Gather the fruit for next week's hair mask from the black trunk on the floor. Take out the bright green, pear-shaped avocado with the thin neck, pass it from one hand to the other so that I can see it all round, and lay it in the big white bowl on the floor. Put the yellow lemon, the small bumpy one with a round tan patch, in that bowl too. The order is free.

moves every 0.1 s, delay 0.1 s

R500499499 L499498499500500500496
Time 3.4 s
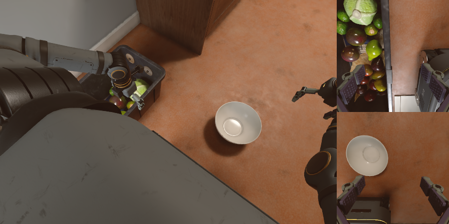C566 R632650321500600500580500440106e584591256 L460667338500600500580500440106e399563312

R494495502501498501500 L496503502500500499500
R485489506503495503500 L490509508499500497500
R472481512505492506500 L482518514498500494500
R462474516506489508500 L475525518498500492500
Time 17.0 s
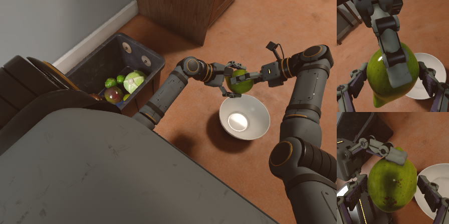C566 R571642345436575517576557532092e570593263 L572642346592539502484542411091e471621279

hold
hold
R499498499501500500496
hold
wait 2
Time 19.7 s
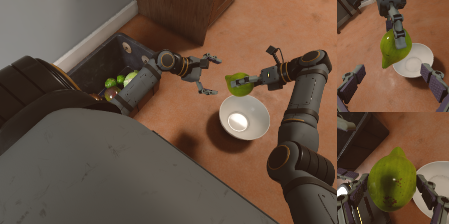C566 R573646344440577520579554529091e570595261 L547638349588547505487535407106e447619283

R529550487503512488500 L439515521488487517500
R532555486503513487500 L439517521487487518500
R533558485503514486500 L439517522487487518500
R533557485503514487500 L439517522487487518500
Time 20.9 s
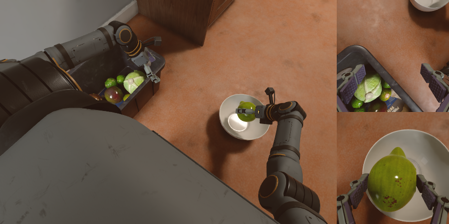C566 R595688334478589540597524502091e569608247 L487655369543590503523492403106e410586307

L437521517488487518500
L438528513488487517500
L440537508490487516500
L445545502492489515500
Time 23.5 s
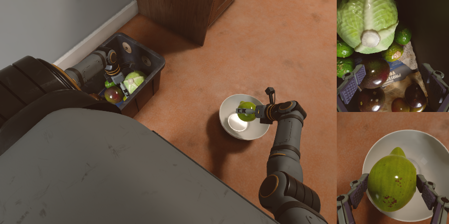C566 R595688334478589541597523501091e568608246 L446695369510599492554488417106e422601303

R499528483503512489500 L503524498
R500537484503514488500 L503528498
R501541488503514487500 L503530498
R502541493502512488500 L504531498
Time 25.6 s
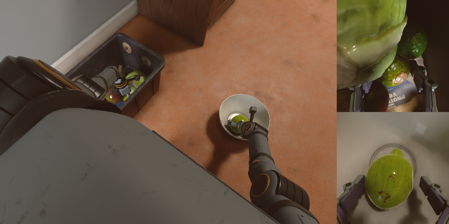C566 R596714328514588546597499475104e564608248 L448719367510599492554487417066e444608311

L500500499500500500497
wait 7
R500500499
hold
hold
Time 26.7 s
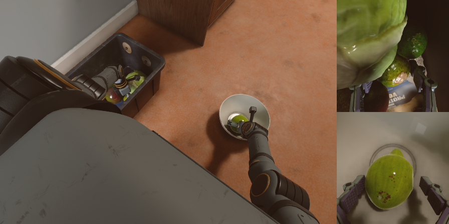C566 R596714329513588546597499475104e564608248 L448719367511599492554487417066e445608312

hold
R501490502500500501500 L500492499
R503480504499500503500 L500482498
R506467506499500504500 L499469497501500500500
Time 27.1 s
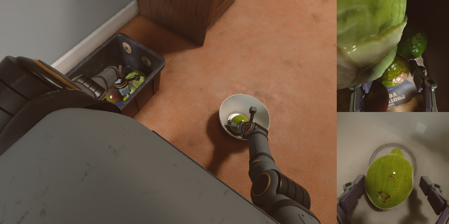C566 R596714328513588546597499475104e564608248 L448718367511599492554487417066e444608311

R509457505499500505500 L499458496501501500500
R516449501499500505500 L502447498501503498500
R523444495499500505500 L505438501502506497500
R530443486499500504500 L507433505502510496500
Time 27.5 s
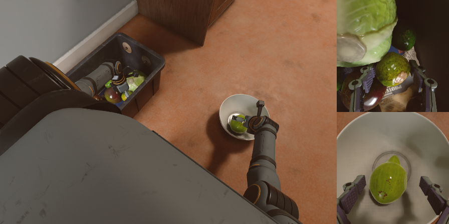C566 R599701330509589545597503474104e560613241 L448707366510599493553488416066e430607303

R534445479499500504500 L510431508502514494500
R538449471 L511430512503516493500
R540452468 L513430514503517493500
R540455464 L517431514503518493500
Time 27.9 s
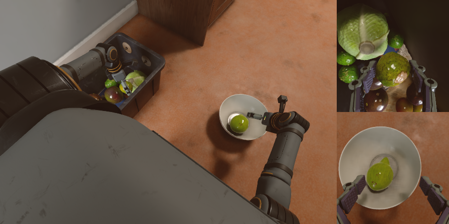C566 R610683325505590544596507474104e562616233 L451685369515599494541489410066e415595303

R540456464 L523433513503519493500
R538459465 L532439509504519492500
R534463469 L542446505504519492500
R529468474 L553459498504518492500
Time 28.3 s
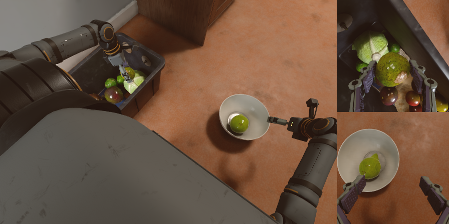C566 R622669313505590544596507474104e570617223 L458663373521598495521490403066e408580310

R523475479 L562472493503516493500
R515484487 L566486488503514494500
R508492493 L569495486503512495500
L569502484503510495500
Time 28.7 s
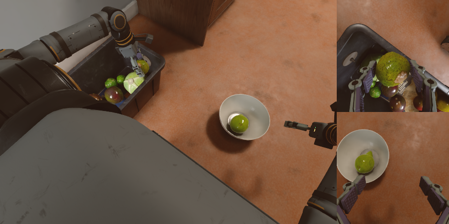C566 R631660305505590544596507474104e578616217 L477653372527596494501493400066e412586311

L569505484502509496500
L568507483502509496500
L568507482502509496500
L568508482502509496500
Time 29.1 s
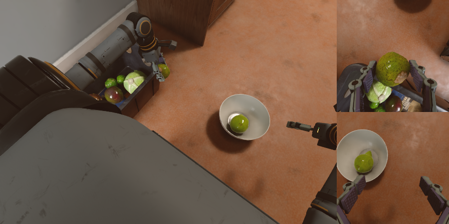C566 R631659305505590544596507474104e578616217 L499654367531595493489496401066e432605307

L568508482502509496500
L568508482502509496500
L568507482503509496500
L568507482503509496500
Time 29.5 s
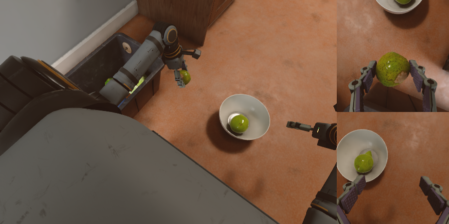C566 R631659305505590544596507474104e578616217 L522658361534594491478499402066e455615301

L567507482503509496500
L567508482502509496500
L567508482502509496500
L567507482502509496500
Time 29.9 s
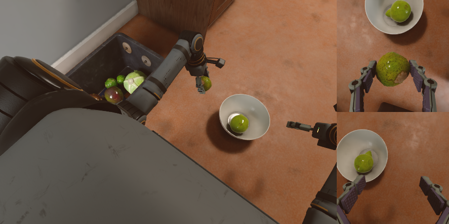C566 R631659305505590544596507474104e578616217 L544661356537592490468502405066e476617296

L566507483502508496500
L562506484502508496500
L556506485502507497500
L547505488502506497500
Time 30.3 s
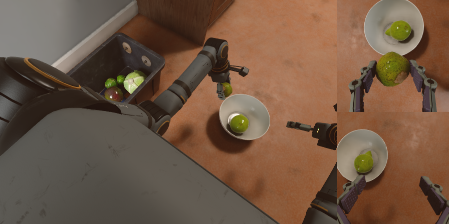C566 R631659305505590544596507474104e578616217 L566664350539591488459505409066e492612294

L537504490502504497500
L522502494
L510500497501501498500
hold
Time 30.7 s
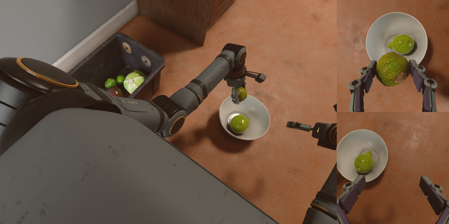C566 R631659305505590544596508474104e578616217 L580666346541590487453508412066e501607295

L499499501
hold
hold
hold
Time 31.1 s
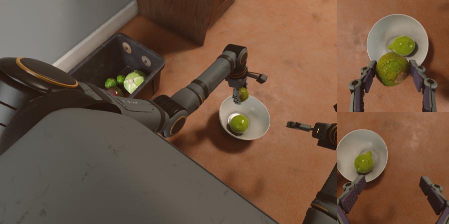C566 R631659305505590544596508474104e578616217 L581666346541590487453509412066e501607295

hold
L499499501
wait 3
R499499500 L499499500
R499503500e500504501 L499503500e501503501
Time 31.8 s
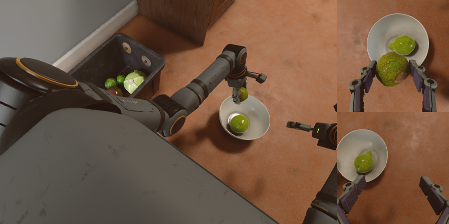C566 R631659305505590544596508474104e578616217 L581666347541590487453509412066e501607296

R499510500e500511501 L499510499e501510501
R500520500e500519501 L500520499e501518502
R500528500e499525501 L500528499e501523502
R500530500e499527501 L500530500500500500500e501525502
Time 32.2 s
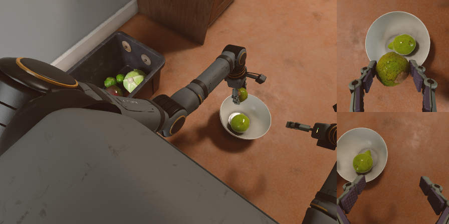C566 R627662304505590544596508474104e573617216 L576669346541590487453509412066e496608295

R500529500e499527500 L499529500e501526502
R499526500e500527500 L499526500e501526501
R499525500e500527500 L500525500e501526501
R499525500e500527500 L500524500e501526501
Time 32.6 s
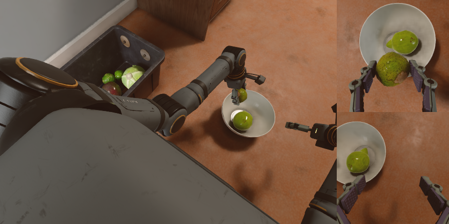C566 R628657302505590544596508474104e574610214 L578664344541590487452509412066e498601294

R500525499e500527500 L500524500e501526501
R500524499e501527500 L500523500e501526500
R500518500e502526500 L499518500e501527499
R500510500
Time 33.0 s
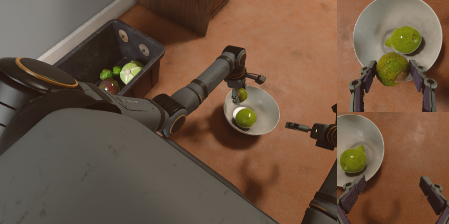C566 R630662301505590544596508473104e575616214 L580669344541590486452509413066e500606294

hold
R500499500 L500499500
hold
hold
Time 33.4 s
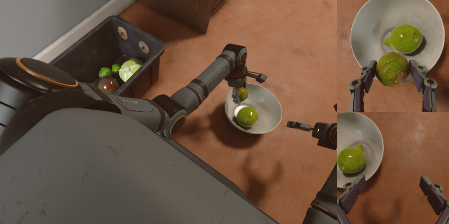C566 R626657305505590544596508474104e573614217 L576664347541590487453509412066e496605296

hold
hold
L502508502502502498500
L505518504504503497500
L508530505505505496500
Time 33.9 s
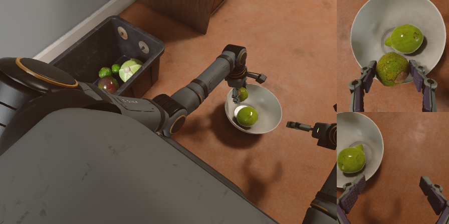C566 R626658305505590544596508474104e573614217 L576666347542590487452510413066e496605296

L510535504506505495500
L510536503505504495500
L508533501504503496500
L506527501503502497500
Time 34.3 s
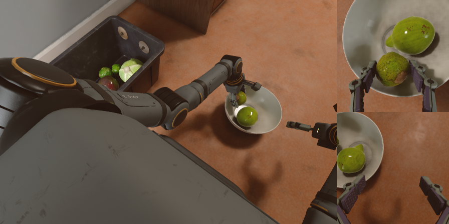C566 R626658305505590544596508474104e573614217 L580678348545588490448517416066e497603300

L504520500
L502512500502501499500
hold
L500500500
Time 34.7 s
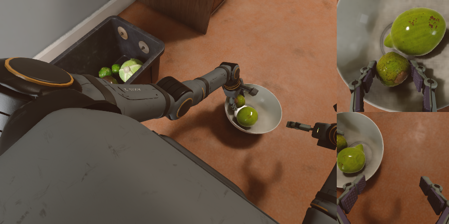C566 R626658305505590544596508474104e573614217 L581685348547588491447520418066e500598305

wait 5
L500498499
hold
hold
hold
L500498500500500500512
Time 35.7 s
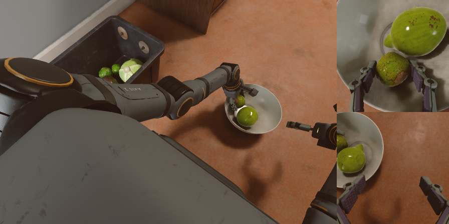C566 R626658305505590544596508474104e573614217 L581685348547588491447520418066e500597305

hold
hold
hold
L499499499
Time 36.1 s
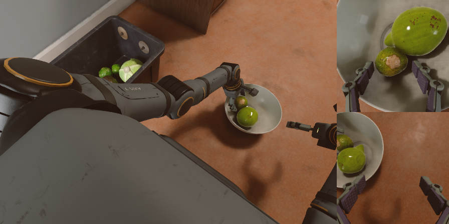C566 R626658305505590544596508474104e573614217 L581684348547588491447520418078e500597305

hold
L498498499
L496491500
L492483502
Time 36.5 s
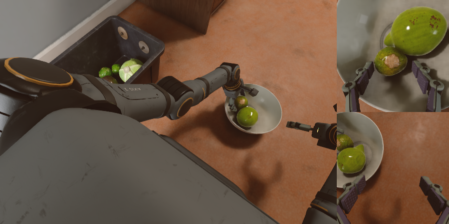C566 R626658305505590544596508474104e573614217 L581684348547588491447520418078e500597305

L487473504
L483465507
L480457511
L480450516
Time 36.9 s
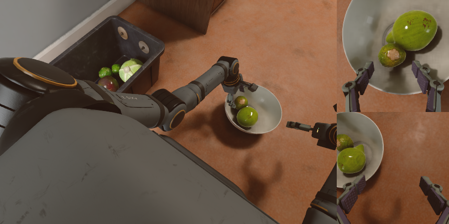C566 R626658305505590544596508474104e573614217 L577676350547588492447521418078e496604300

L481449518
L483451518
L485458516
L488465514
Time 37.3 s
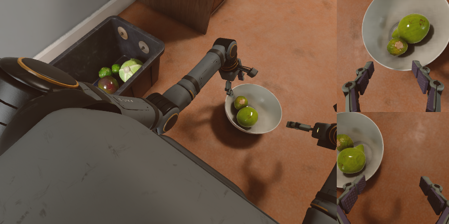C566 R626658305505590544596508474104e573614217 L571660355547588492447521418078e491607298

L492477509
hold
hold
hold
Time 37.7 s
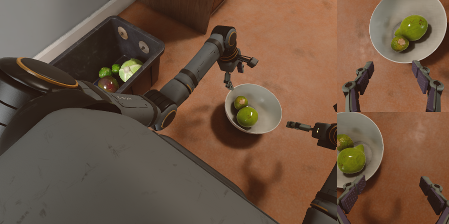C566 R626658305505590544596508474104e573614217 L568652358547588491447520418078e490607301

hold
L500499500
hold
hold
L500500501
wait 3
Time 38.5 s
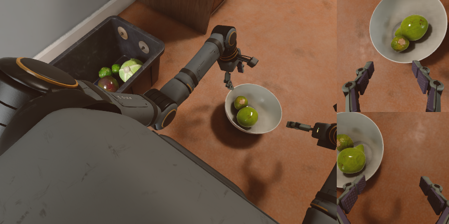C566 R626658305505590544596508474104e573614217 L569653359547588491447520418078e490606301

hold
hold
hold
hold
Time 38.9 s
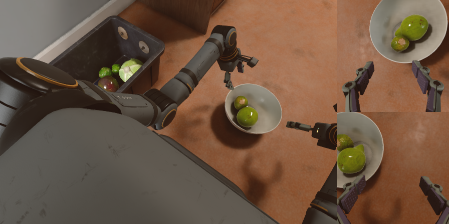C566 R626658305505590544596508474104e573614217 L569653359547588491447520418078e490606301

hold
hold
hold
hold
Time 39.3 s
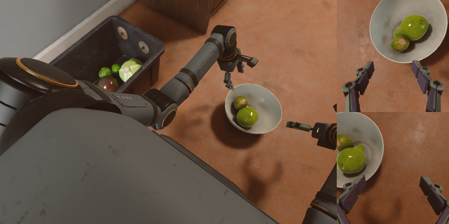C566 R626658305505590544596508474104e573614217 L569653359547588491447520418078e490606301

done
